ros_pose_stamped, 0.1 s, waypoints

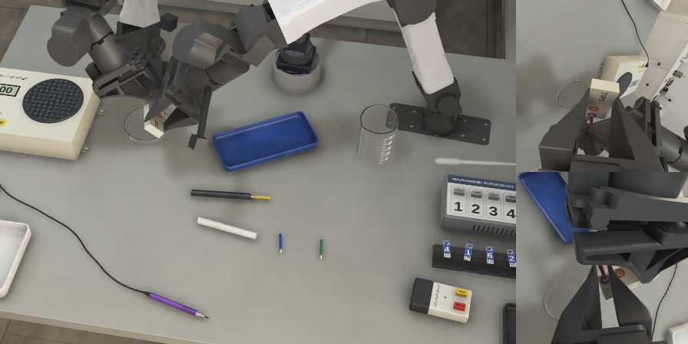R 261 -181 156, 23 58 -78, 92 14 37, 15. L 319 -177 151, 3 -71 -70, 11 -70 71, 31. Camera 1220 232 1217, -61 -16 -78, -25 97 0
right_pose: {position: {x: 0.2605, y: -0.1807, z: 0.1564}, orientation: {x: -0.573, y: -0.751, z: -0.316, w: 0.088}}
right_gripper: {position: 0.0155}
left_pose: {position: {x: 0.3187, y: -0.1774, z: 0.1508}, orientation: {x: 0.921, y: 0.057, z: -0.008, w: 0.385}}
left_gripper: {position: 0.0313}

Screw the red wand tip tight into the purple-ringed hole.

right_pose: {position: {x: 0.2607, y: -0.1811, z: 0.1560}, orientation: {x: -0.574, y: -0.750, z: -0.317, w: 0.087}}
right_gripper: {position: 0.0112}
left_pose: {position: {x: 0.3192, y: -0.1774, z: 0.1513}, orientation: {x: 0.921, y: 0.057, z: -0.008, w: 0.385}}
left_gripper: {position: 0.0218}
